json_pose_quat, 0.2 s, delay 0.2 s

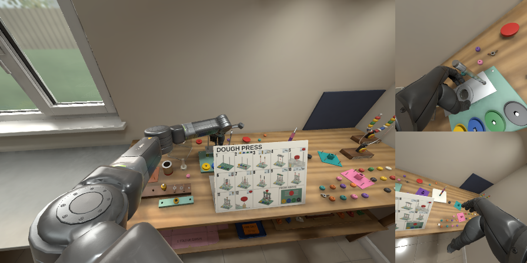R 587 -177 497, 0 0 -100, 96 26 0, 96, tips 15 -12 123, 21 106 124, 4 106 125, -13 107 122, -28 104 102. L 604 343 86, -11 -14 -98, -67 -72 18, 47, tips 16 -15 124, 24 -76 125, 6 -77 126, -10 -43 56, -22 -42 51. Base. Head 40 36. Camera 64 57 643, 61 52 -59, 64 -77 -1
{"right": {"position": [0.587, -0.177, 0.497], "rotation": [0.001, 0.607, 0.795, -0.001], "gripper": 0.096, "thumb": [0.015, -0.012, 0.123], "index": [0.021, 0.106, 0.124], "middle": [0.004, 0.106, 0.125], "ring": [-0.013, 0.107, 0.122], "little": [-0.028, 0.104, 0.102]}, "left": {"position": [0.604, 0.343, 0.086], "rotation": [0.086, 0.926, -0.367, -0.027], "gripper": 0.047, "thumb": [0.016, -0.015, 0.124], "index": [0.024, -0.076, 0.125], "middle": [0.006, -0.077, 0.126], "ring": [-0.010, -0.043, 0.056], "little": [-0.022, -0.042, 0.051]}, "base": [0.000, 0.000, 0.000], "head": [0.697, 0.630]}

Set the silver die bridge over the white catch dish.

{"left": {"position": [0.604, 0.344, 0.086], "gripper": 0.072, "thumb": [0.016, 0.000, 0.124], "index": [0.024, -0.089, 0.125], "middle": [0.006, -0.090, 0.126], "ring": [-0.010, -0.041, 0.062], "little": [-0.021, -0.040, 0.056]}, "head": [0.696, 0.629]}
